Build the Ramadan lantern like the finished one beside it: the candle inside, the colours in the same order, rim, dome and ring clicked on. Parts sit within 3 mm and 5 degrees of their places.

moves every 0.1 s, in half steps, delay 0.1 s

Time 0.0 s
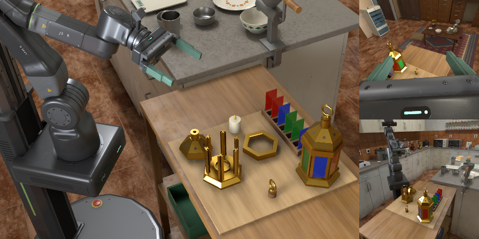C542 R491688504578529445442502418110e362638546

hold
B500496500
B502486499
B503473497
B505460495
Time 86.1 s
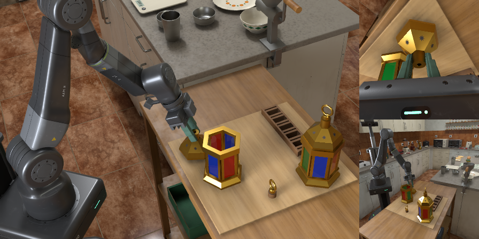C542 R492772530539592490525500597025e423643514

hold
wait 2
R500482500
R500462500500498500500
R499432498500492500500
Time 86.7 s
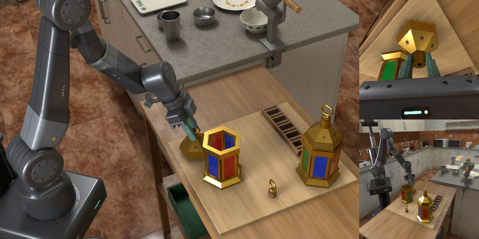C542 R493771531539592490525500597025e422643514

R501406496500490500500
R502392493500488500500
R506392490500486500500
R509392487500486500500
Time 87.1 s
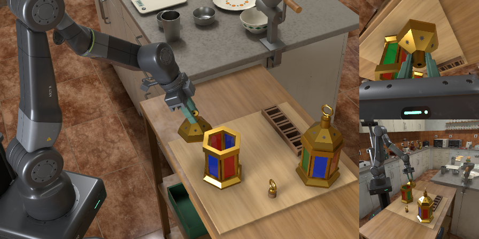C542 R493750530539592494516500599025e410637504

R512392482500488500500
R517394477499488498500
R523398469499486498500
R530406459500486500500
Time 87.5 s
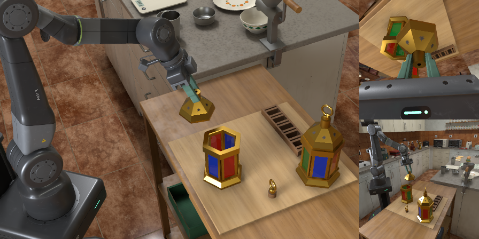C542 R496730527540592497508500600025e398633494

R538418447500486500500
R549454433500486500500
R555492427499488498500
R548542438498488499500
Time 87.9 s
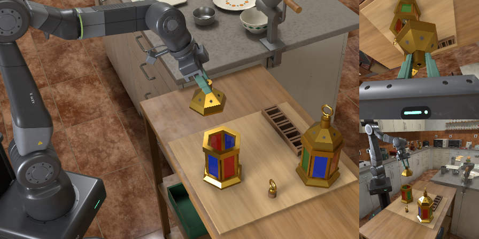C542 R505713514540592503496499600025e396633490

R533576454498486501500
R518588473500488500500
R507578488499490498500
R499554496
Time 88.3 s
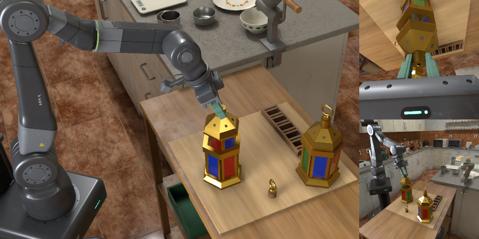C542 R512729505539592506486499599025e406634491

R498532499500498500500
R496514501
hold
R498498499
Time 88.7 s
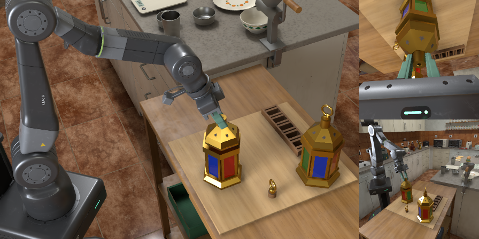C542 R512736505539592506485500599025e410635492

hold
hold
R498502501
R496506501
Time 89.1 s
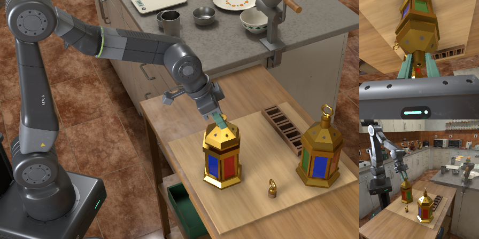C542 R512736505539592506485500599025e410635492

R496508499
R498508499
R498506499
R498504501
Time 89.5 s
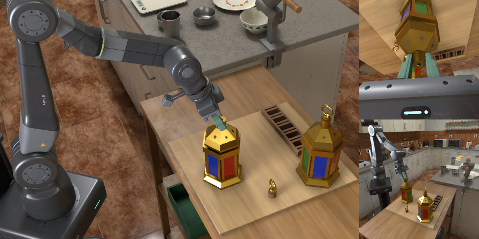C542 R512738505539592506485500599025e410635493

R499506498
R499508498
R500514500501500502500
R500520500
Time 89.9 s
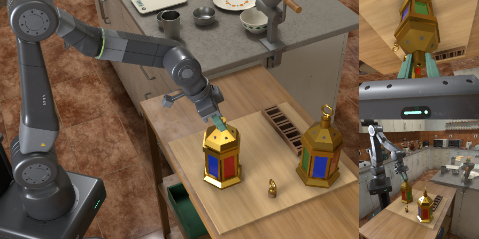C542 R512738505540592506485500599025e411635493

R502526499
R502530499
hold
R501530498499500504500
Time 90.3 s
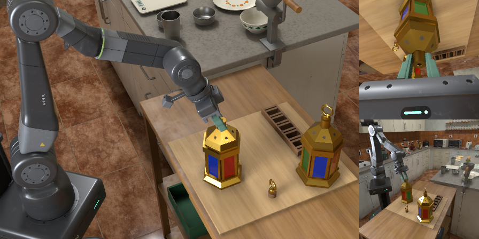C542 R512738505540591506484500599025e411635493

hold
hold
R502534499
R502538499
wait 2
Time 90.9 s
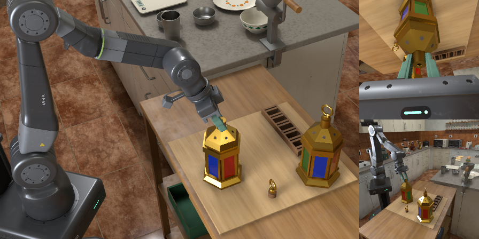C542 R512738505541591506484500599025e411636493

R499518498
R499502496501500504500
R497496497
R498494499
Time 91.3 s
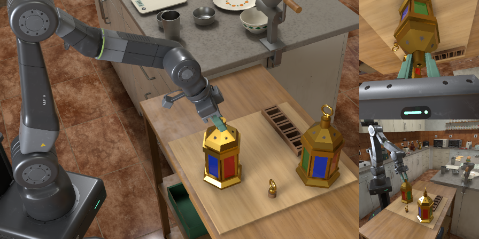C542 R512738505540591507484500599025e411636493

hold
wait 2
R498496499
R498498499500500500520
hold
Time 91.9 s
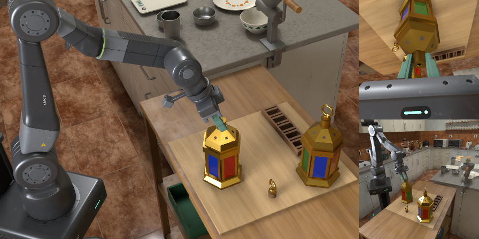C542 R512738505539592507484500599025e411635493

hold
hold
hold
hold
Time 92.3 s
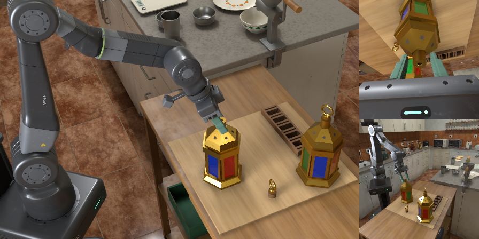C542 R512738505540592507484500599045e411635493

R498502499
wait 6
R498500501
hold
hold
R498498499
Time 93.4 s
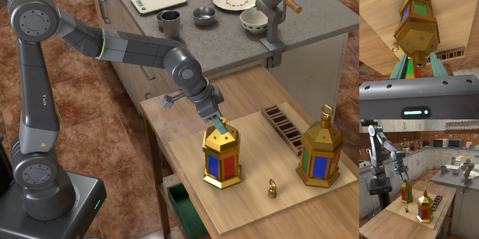C542 R512738505539592507484500599045e411635493

R496496499
R491484498
R486468495500502500481
R483450492501510502500
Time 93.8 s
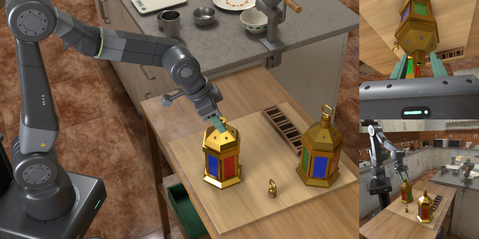C542 R511736505539592506484500599045e409635493

R486442485503520505500
R510458475504528509500
R536482466505532511500
R550506464505534511500
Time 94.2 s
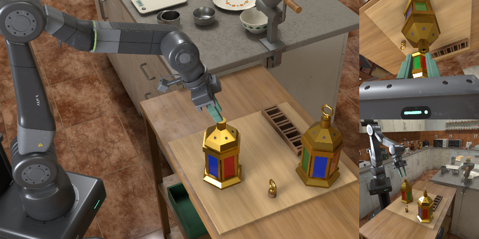C542 R511726501536593503501497600026e405634491

R551516466507536511500
R550522468506536509500
R550528470504536509500
R546534471505534511500
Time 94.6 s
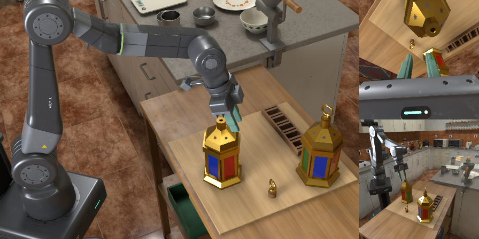C542 R521730495529596499524494597026e419638492

R545536474507534511500
R543538474506536509500
R539542477504536509500
R536544480504534509500
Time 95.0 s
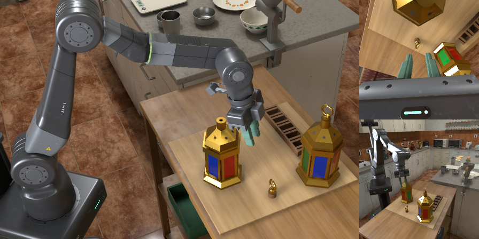C542 R532739488520598496552493585026e434644493

R534546481504534509500
R530550482504534509500
R529554484506536509500
R524556488506536509500
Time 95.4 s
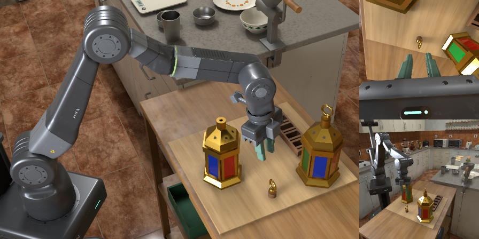C542 R540750484511599496573495568026e448652493

R518558489507534511500
R512558491505534511500
R507556494504532509500
R501544498503522505500
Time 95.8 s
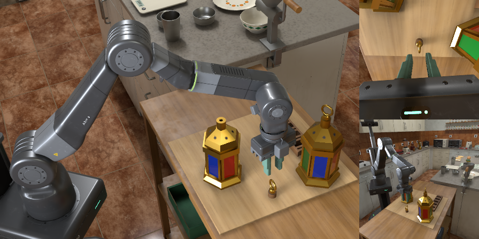C542 R544763482502600499589499546026e459662492

R498528499503512503500
R498512499502506499500
R498502499500502500500
hold
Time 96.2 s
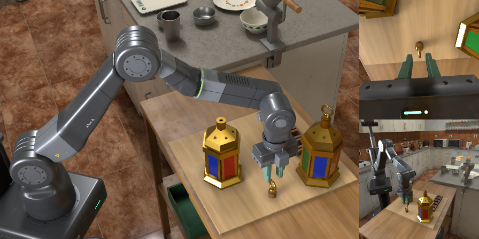C542 R544768482500600500592500538026e463666491

R498498501
R498500501
R498510501
R498524499
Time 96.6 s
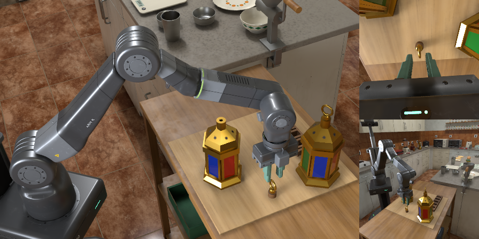C542 R544769482500600500592500538026e463666492

R498540501
R498550501
R498542501
R498526499
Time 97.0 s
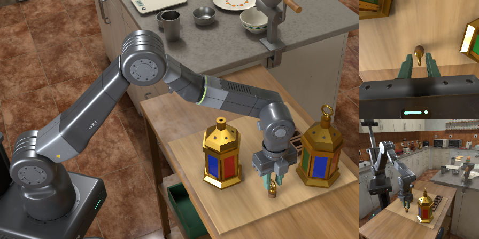C542 R544778483499600500592501538026e466669492

hold
R498502499
R498498499500500500474
hold
hold
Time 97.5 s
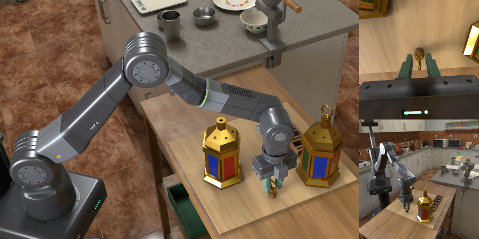C542 R544780483499600500592501538026e468671492

hold
hold
hold
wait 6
R498484501
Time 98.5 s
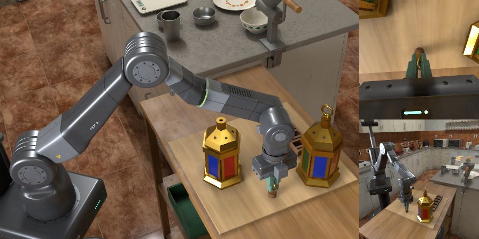C542 R544780483499600500592501538005e468671492

R498466501
R494438502
R492416502
R484402508
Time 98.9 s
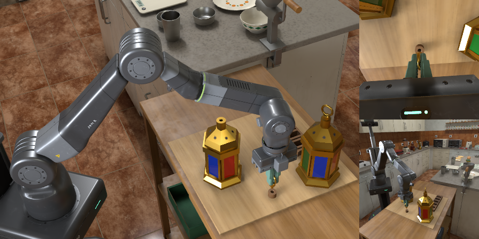C542 R544771483499600500592501538005e465667492

R476402512
R468404519
R461410525
R452414529
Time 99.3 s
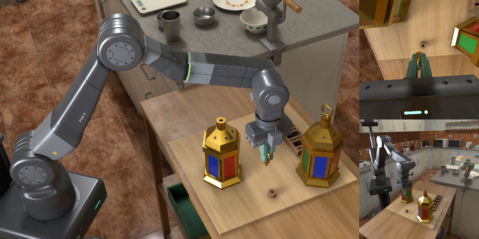C542 R539750486500600500592500538005e455658492

R447418533
R441424536
R436430540
R431438545
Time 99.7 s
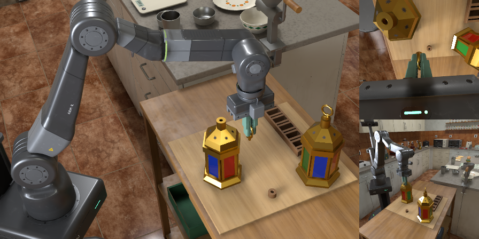C542 R527733494500600500592500538005e441648494

R429446546
R436462540
R447480533
R468500521
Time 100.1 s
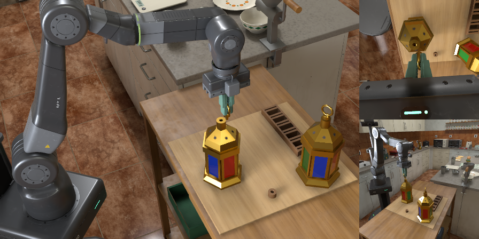C542 R513724503500600500592500538005e426641495

R487512507
R498512499
R499504498
hold
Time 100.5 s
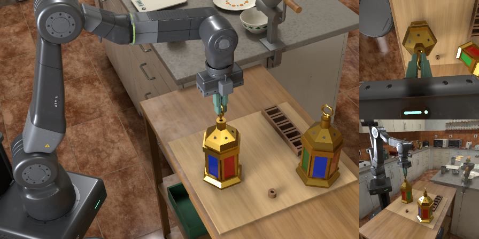C542 R511725505499600500592501538005e423640496

hold
R498500499
R499504498
R499506498
R498508499
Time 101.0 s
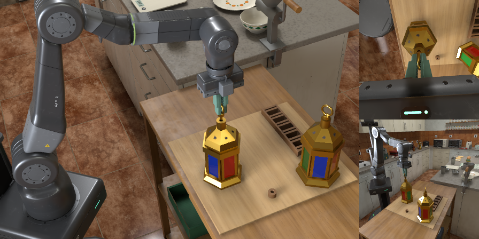C542 R511726505499600500592501538005e423640496

R498508499
R498508499
R498508499
hold
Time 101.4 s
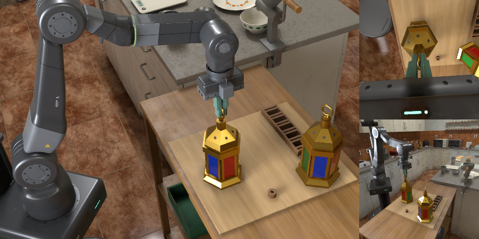C542 R511728505499600500592501538005e424640496

hold
hold
R498502499
R498506499
R498508499
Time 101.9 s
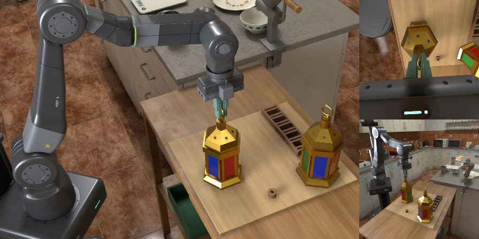C542 R511729505499600500592501538005e424640496

R498510501
R498516501
R498522501
R498528501
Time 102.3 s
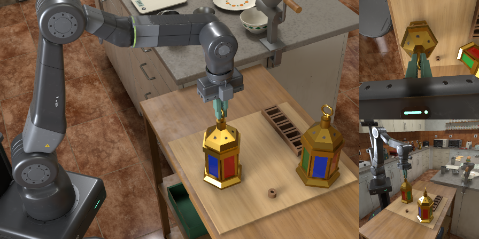C542 R511730505500600500592500538005e424640496

R498532499
hold
hold
R498516501
R498502499
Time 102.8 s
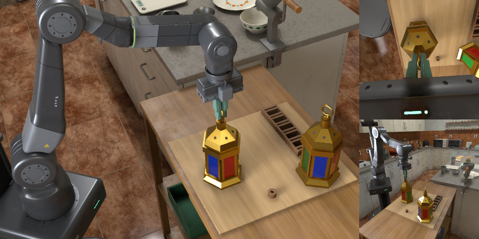C542 R511730505501600500592500538005e425640496

R498498499
R498496499
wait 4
R498498499500500500521
hold
hold
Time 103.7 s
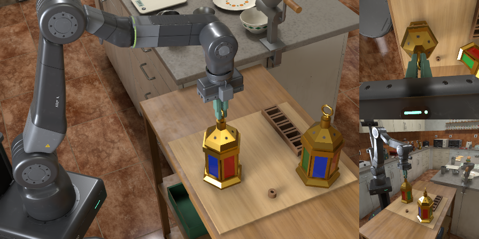C542 R511730505500600500592500538005e424640496

hold
hold
hold
hold
hold
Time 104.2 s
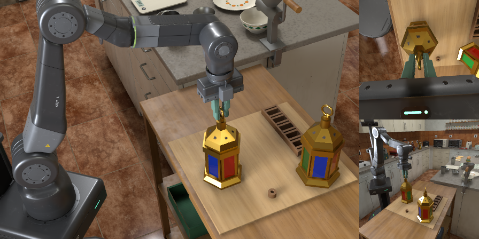C542 R511730505500600500592500538025e424640496

hold
hold
R498484501
R498466501499500498540
R494438500497500488540
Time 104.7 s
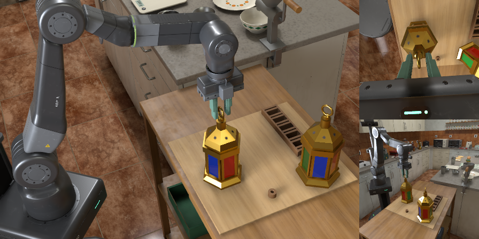C542 R511728505500600500592500538026e424640496

R484422502494500479540
R453434510491500473540
R423464522491500473540
R410482526491500473540
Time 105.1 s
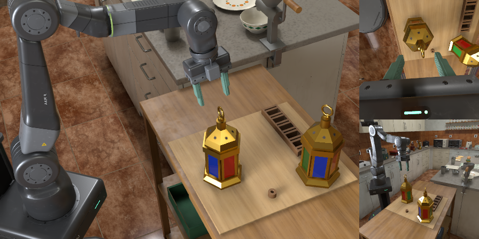C542 R505714507515599495591488539073e411635494

R414488525493500475529
R434492517495500483500
R457494511497500490500
R481498505499500496500
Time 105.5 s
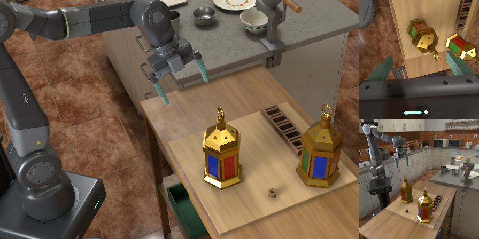C542 R488712512531595490588475540110e389632487

hold
hold
hold
hold
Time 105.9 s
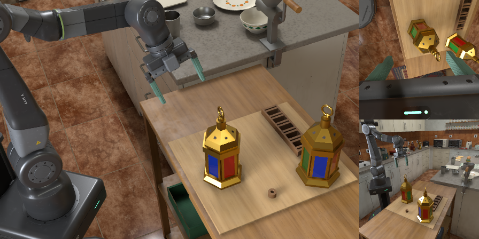C542 R487712513532594490588474540110e386632485

R500500500
R502500499
hold
hold
hold
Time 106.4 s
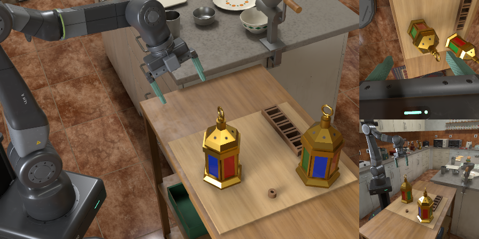C542 R487712513532594490588475540110e387632485

hold
hold
hold
hold
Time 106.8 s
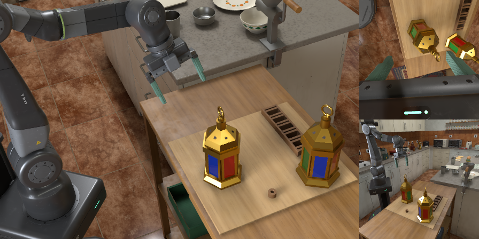C542 R487712513532594490588475540110e387632485

hold
hold
